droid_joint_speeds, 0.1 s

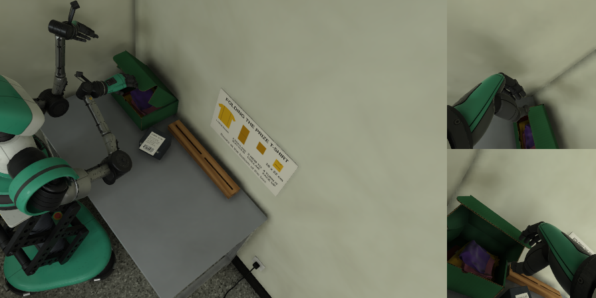R joints 62 1 -69 93 -13 -91 70, 557 105 280, 56 -6 -83, 82 -6 56, 54, tips 15 12 124, 21 81 125, 4 81 125, -13 82 121, -27 84 109. L joints 53 -2 6 115 -30 -115 80, 544 311 434, 75 -22 -63, -6 -96 27, 20, tips 15 -29 124, 21 -64 125, 4 -65 125, -12 -65 121, -28 -68 110. Torso joints 313. Base. Camera -82 -816 1534, 50 27 -82, 70 -69 19

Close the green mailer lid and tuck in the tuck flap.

[0.51, -0.28, 0.08, -0.77, 0.49, 0.23, -0.07, 0.44, 0.000, 0.000, 0.000, 0.000, 0.000, 0.000, 0.000, 0.000, 0.000, 0.000, 0.000, 0.000, 0.000, 0.000, 0.000, 0.03, 0.00, 0.00, -0.01, 0.00, -0.01, 0.00, 0.79, 0.000, 0.000, 0.000, 0.000, 0.000, 0.000, 0.000, 0.000, 0.000, 0.000, 0.000, 0.000, 0.000, 0.000, 0.000, -0.007, 0.000, 0.000, 0.00]
